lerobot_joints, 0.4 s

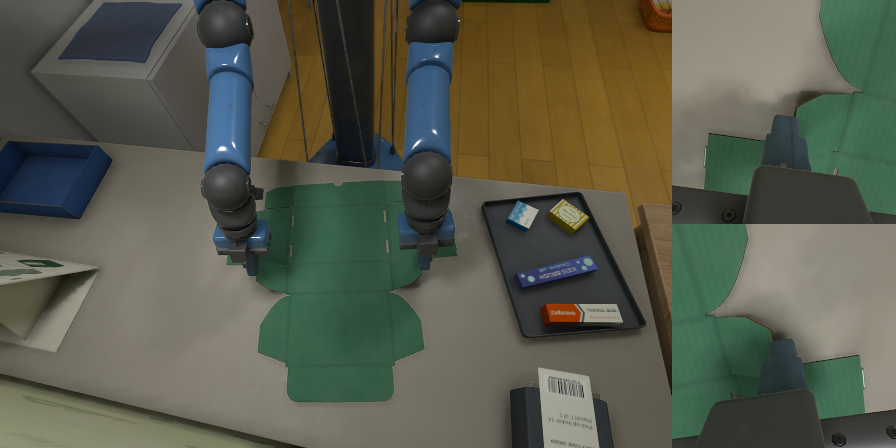R joints -11 34 51 -6 -72 5, 664 -123 55, 24 -5 -97, 11 -99 8, 0. L joints -1 24 67 -6 -78 8, 624 226 55, 22 10 -97, 11 -99 -8, 0. Torso joints 758. Base. Camera 911 143 719, -47 -14 -87, -11 99 -9
{"right_j1.pos": -11.1, "right_j2.pos": 33.5, "right_j3.pos": 50.6, "right_j4.pos": -6.0, "right_j5.pos": -71.6, "right_j6.pos": 5.4, "right_grip.pos": 0, "left_j1.pos": -1.4, "left_j2.pos": 23.6, "left_j3.pos": 67.0, "left_j4.pos": -6.3, "left_j5.pos": -78.2, "left_j6.pos": 8.0, "left_grip.pos": 0, "t1.pos": 757.5, "forward.pos": 0.0, "left.pos": 0.0, "turn_left.pos": 0.0}

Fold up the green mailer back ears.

{"right_j1.pos": -8.6, "right_j2.pos": 33.0, "right_j3.pos": 51.8, "right_j4.pos": -0.9, "right_j5.pos": -71.9, "right_j6.pos": 2.3, "right_grip.pos": 0, "left_j1.pos": 1.3, "left_j2.pos": 22.9, "left_j3.pos": 68.4, "left_j4.pos": -1.4, "left_j5.pos": -78.3, "left_j6.pos": 5.4, "left_grip.pos": 0, "t1.pos": 756.8, "forward.pos": 0.0, "left.pos": 0.0, "turn_left.pos": 0.0}
